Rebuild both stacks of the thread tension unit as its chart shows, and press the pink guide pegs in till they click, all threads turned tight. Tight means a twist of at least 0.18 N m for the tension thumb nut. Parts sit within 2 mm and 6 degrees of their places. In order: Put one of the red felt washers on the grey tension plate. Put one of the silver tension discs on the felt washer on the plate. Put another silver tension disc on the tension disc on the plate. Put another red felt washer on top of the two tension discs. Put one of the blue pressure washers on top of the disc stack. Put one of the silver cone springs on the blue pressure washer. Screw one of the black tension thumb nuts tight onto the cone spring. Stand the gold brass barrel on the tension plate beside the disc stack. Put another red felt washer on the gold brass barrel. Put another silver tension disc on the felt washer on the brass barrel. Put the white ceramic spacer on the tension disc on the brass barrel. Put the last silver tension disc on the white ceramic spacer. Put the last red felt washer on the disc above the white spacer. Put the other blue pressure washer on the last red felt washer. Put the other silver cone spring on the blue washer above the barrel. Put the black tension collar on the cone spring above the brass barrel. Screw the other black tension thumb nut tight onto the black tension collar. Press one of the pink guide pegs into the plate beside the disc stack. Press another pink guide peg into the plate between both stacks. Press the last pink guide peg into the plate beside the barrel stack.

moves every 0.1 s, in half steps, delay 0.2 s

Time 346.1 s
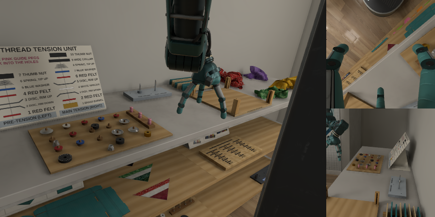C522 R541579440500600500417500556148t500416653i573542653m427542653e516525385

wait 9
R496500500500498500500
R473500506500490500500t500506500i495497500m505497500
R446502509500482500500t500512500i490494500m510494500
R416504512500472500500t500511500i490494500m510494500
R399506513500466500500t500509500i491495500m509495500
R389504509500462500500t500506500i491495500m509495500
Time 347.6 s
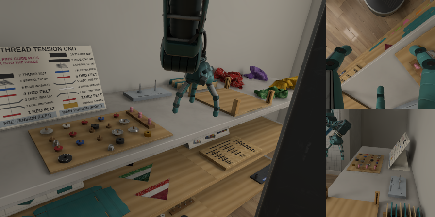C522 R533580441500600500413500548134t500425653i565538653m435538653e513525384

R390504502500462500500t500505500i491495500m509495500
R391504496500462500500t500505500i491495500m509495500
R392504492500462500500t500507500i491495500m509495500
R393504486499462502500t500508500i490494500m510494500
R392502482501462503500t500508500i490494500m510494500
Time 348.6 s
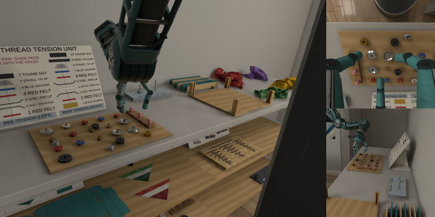C522 R476582436501600500402501481073t500448653i536521648m464521648e487530374

R406502451499462502500t500512489i491495495m509495495
R408502445500462500500t500512486i496498498m504498498
R413502440500462500500t500511490i496498499m504498499
R414500437499462502500t500509495
R418500434499462502500t500506499i498499500m502499500
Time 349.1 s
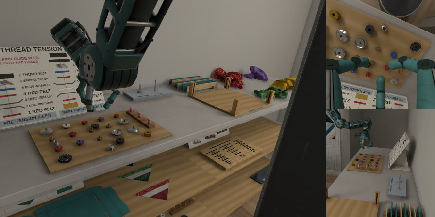C522 R450582423501600500415501448041t500467639i523513636m477513636e478533365

R422500429499464502500i500500501m500500501
R432508431499466502500t500497501i494497497m506497497
R458544456500478500500t500502500i499500500m501500500
R485582485500492500500
R498586499
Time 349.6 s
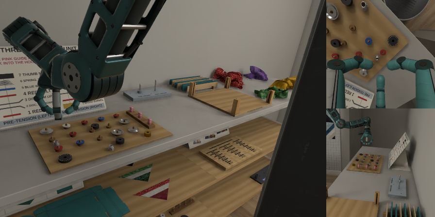C522 R430584406500600500436500423031t500473637i519511635m481511635e472535354

R501564503
R502534501
hold
hold
R500500500
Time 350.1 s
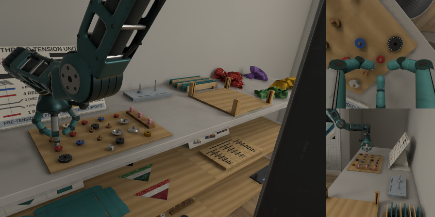C522 R429600405500600500437500422030t500476637i520512636m480512636e471535353

hold
hold
hold
hold
R500514500
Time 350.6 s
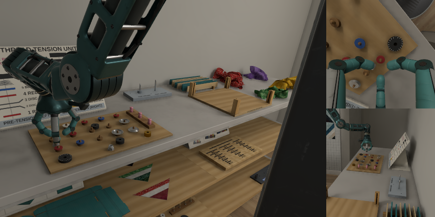C522 R429600405500600500437500422030t500476637i520512636m480512636e471535353

R500530500
R499540502
R499540502
R500530500
R500518500
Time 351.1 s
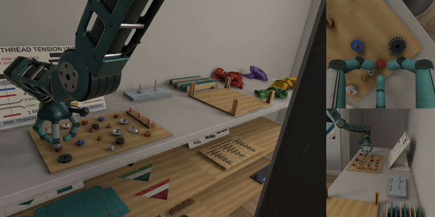C522 R429605405500600500437500422030t500476637i520512636m480512636e470534354

hold
R500502500
hold
hold
Rt500502499i498499500m502499500
Rt500505499i496498500m504498500
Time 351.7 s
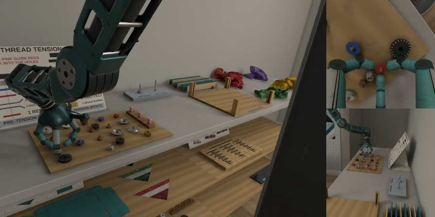C522 R429610405500600500437500422030t500476637i520512636m480512636e469533355

Rt500505500
Ri496498500m504498500
Rt500503500i496498500m504498500
Rt500503500i496498500m504498500
Rt500504500i496498500m504498500
Rt500500499i498499499m501499499
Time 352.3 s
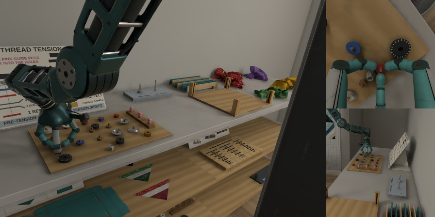C522 R429610405500600500437500422019t500482636i515509636m485509636e469533355

Rt500502498i496498497m504498497
Rt500503496i494497495m506497495
Rt500503498
hold
hold
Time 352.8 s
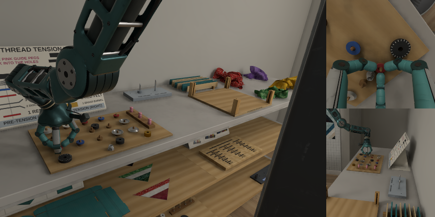C522 R429610405500600500437500422018t500482636i515509637m485509637e469533355

R500490500
R500476500
R500458500
R500442500
R498420499
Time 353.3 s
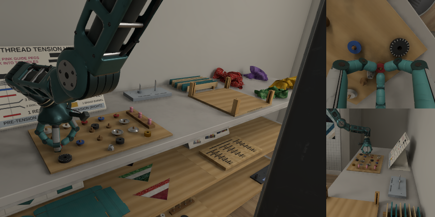C522 R429608405500600500437500422018t500482636i515509637m485509637e470534354

R497408497500498500500
R488416486500490500500
R481436474498482499500
R472462464498472499500
R465484459500466500500
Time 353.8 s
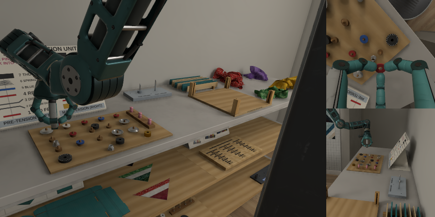C522 R428588404499600501439500421018t500482636i515509637m485509637e472535352

R463496455500462500500
R461500455500462500500
R461500455500462500500
R461500455500464500500
R462500453500464500500
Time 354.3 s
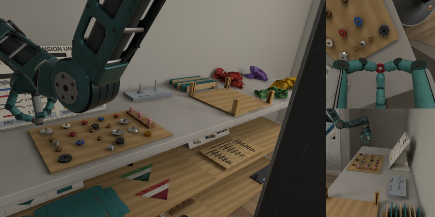C522 R419582393500600500466500406018t500482636i515509637m485509637e471537346

R462500453500462500500
R462500453499462502500
R462500453497464501500
R462500453498464499500
R459500454500462500500
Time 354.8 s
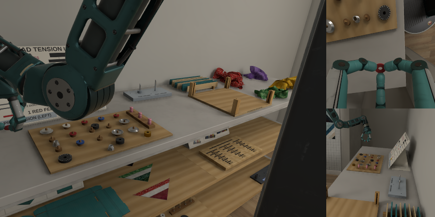C522 R409582381500600501500501400018t500482636i515509637m485509637e470537341

R460500452499462502500
R460500452499464502500
R460500452499464502500
R460498452500462500500
R459498449500462500500
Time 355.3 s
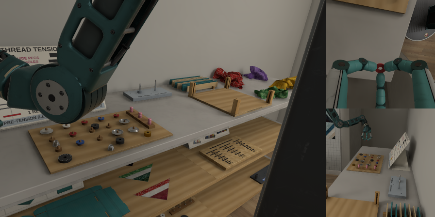C522 R399583369500600500531500405018t500482636i515509637m485509637e467537337

R459500449499464502500
R459500449499464502500
R459500449500462500500
R459500449500462500500
R457500449499464502500
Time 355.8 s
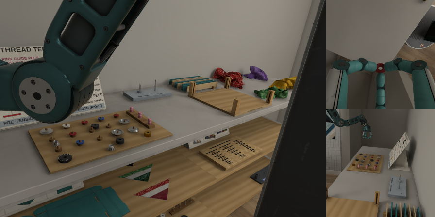C522 R387582355500600500564500423018t500482636i515509637m485509637e463535333

R457500449499464502500
R459500449499464502500
R465500459498472499500
R476498470498480499500
R487498486499488502500
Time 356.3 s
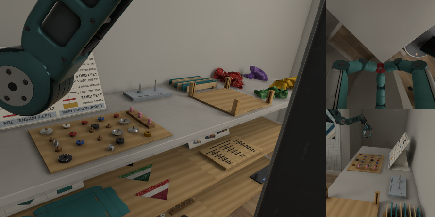C522 R376583341500600501586500449018t500482636i515509637m485509637e457531329

hold
hold
R502500501
hold
B500500497
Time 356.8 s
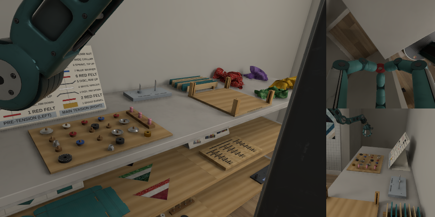C522 R372582337500600500591500458018t500482636i515509637m485509637e454529328

B500500491
B500500483
B500500476
R501500503 B500500470
B500500465
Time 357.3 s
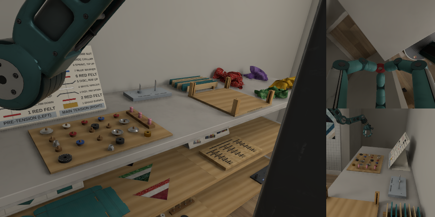C522 R373582339500600500590500456018t500482636i515509637m485509637e455529330

B500500459
B500500452
R501500502 B500500446
B500500442
B500500437
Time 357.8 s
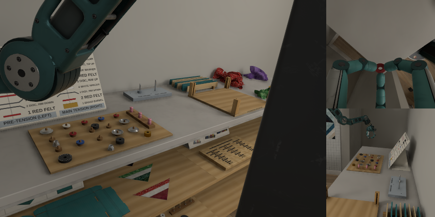C522 R377582358500600500584500445018t500482636i515509637m485509637e457529339

B500500433
B500500428
B500500425
B500500422
B500500419
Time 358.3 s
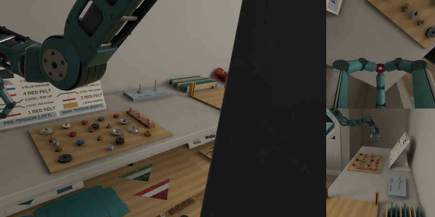C522 R393582395500600500567500426018t500482636i515509637m485509637e465529354

B500500417
B500500415
B500500414
B500500413
B500500413
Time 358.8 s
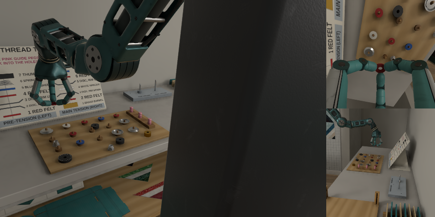C522 R422582430500600500542500409018t500482636i515509637m485509637e479529370

B500500413
R501500502 B500500414
B500500416
B500500418
B500500420
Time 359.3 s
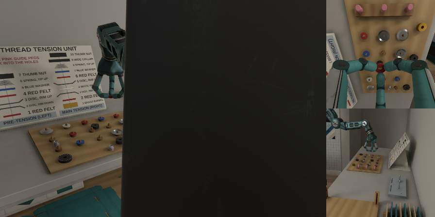C522 R463583456500600500511500401018t500482636i515509637m485509637e498529382

B500500423
B500500427
B500500431
R498500499 B500500435
B500500440
